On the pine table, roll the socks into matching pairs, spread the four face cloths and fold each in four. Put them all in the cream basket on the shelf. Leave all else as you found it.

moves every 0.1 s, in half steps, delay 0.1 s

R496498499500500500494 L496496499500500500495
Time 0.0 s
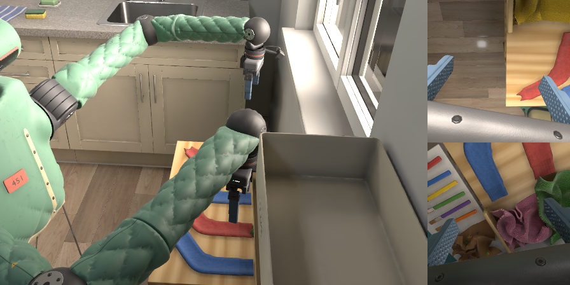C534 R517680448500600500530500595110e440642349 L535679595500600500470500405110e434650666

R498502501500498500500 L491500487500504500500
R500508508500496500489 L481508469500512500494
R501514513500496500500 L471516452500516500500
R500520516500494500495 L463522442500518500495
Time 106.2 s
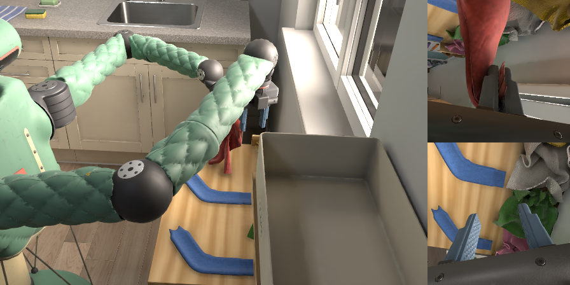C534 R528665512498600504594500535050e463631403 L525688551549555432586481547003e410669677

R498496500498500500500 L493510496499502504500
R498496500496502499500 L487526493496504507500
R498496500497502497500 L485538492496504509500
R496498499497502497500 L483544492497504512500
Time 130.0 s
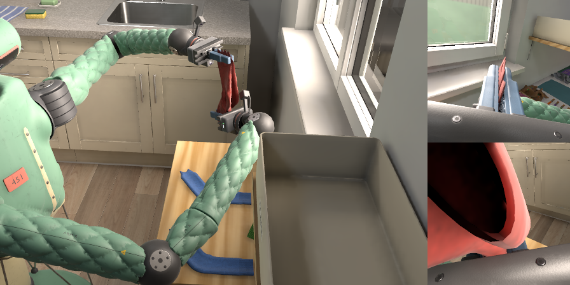C534 R502685567440524576579500562015e465709426 L513630550571496429430509429003e397672680

R499496498
hold
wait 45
R496496499500500500495
hold
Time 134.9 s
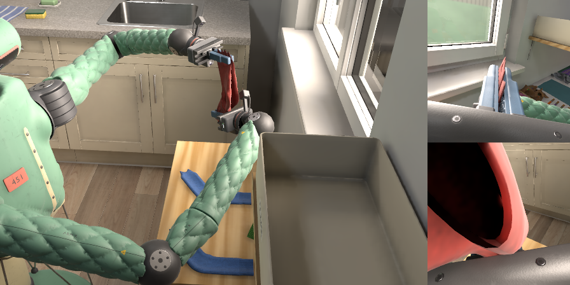C534 R502685567440524576579500562008e465709426 L513630550571496429430509429003e397672680

hold
hold
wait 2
R498494500
hold
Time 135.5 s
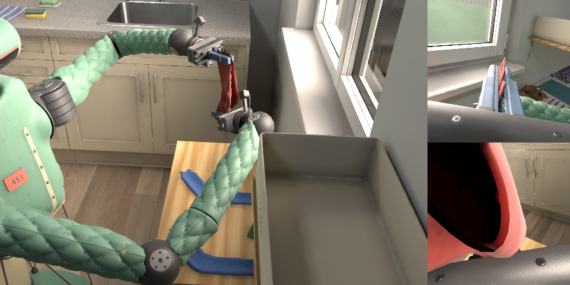C534 R502685567440524576579500562004e465709426 L513630550571496429430509429003e397672680

R495494495497502505500 L500498500499500506500
R486490480488508522500 L511504507486502523500e506502499
R477484466481514537500 L522512512476504541500e513502497
R470480454475516545500 L531516516469506550500
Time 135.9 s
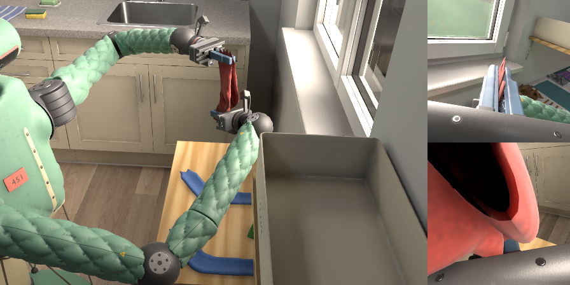C534 R501684565441523577580511558004e465709424 L515631552570499429429496430003e398672680

R467478449475516545500 L536516521469506552500
R465478448475516545500 L537520524469504552500
R467476449475514545500 L536522521469504552500
R473474452475514545500 L534524514469504552500
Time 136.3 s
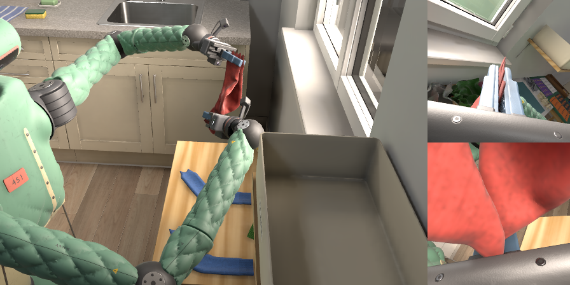C534 R493679553444518581575552541004e463707405 L524637557565510425438449440003e401671679

R477472459477514544500 L529524507469504550500
R479468466477514546500 L527528500471500551500
R483462469478512546500 L523534497475496554500
R485456470478512546500 L522540495477496554500
